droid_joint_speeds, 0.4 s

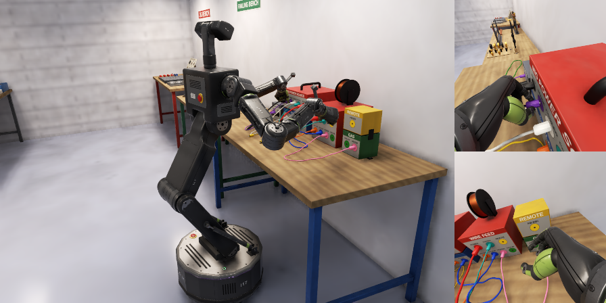R joints -18 60 22 120 62 -45 69, 464 -354 1018, 43 67 -61, 84 -54 -1, 19, tips 15 23 124, 15 71 125, 6 43 74, -10 40 66, -21 39 60. L joints 59 2 -27 55 -18 -86 107, 721 208 986, 54 -8 -84, -18 -98 -2, 2, tips 11 -37 122, 15 -61 125, 7 -46 62, -10 -43 56, -22 -42 51. Torso joints 450. Base. Camera -801 -1458 1457, 49 80 -34, 84 -54 -5

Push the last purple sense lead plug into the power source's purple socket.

[-0.01, 0.00, 0.01, 0.01, 0.00, 0.00, 0.00, 0.81, 0.000, 0.000, 0.000, 0.000, 0.000, 0.000, 0.000, 0.000, 0.000, 0.000, 0.000, 0.000, 0.000, 0.000, 0.000, -0.06, 0.05, 0.02, 0.15, 0.01, -0.06, -0.04, 0.94, -0.025, 0.109, 0.060, -0.025, -0.120, 0.073, 0.000, 0.000, 0.000, 0.000, 0.000, 0.000, 0.000, 0.000, 0.000, 0.000, 0.001, 0.000, -0.005]
